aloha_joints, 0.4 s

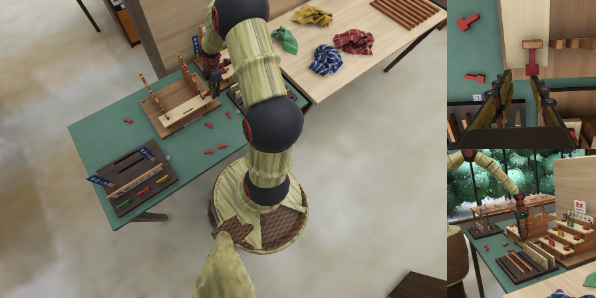R joints 17 22 37 83 0 37 -107, 591 -171 79, 0 0 -100, 100 0 0, 32. Torso joints 248. Base. Camera 24 156 911, 29 -20 -93, -57 -82 0
[0.298, 0.384, 0.650, 1.457, 0.005, 0.642, -1.876, 0.24, 0.248, 0.000, 0.000, 0.000]

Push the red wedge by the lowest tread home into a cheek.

[0.260, 0.373, 0.655, 1.472, 0.001, 0.636, -1.834, 0.24, 0.248, 0.000, 0.000, 0.000]
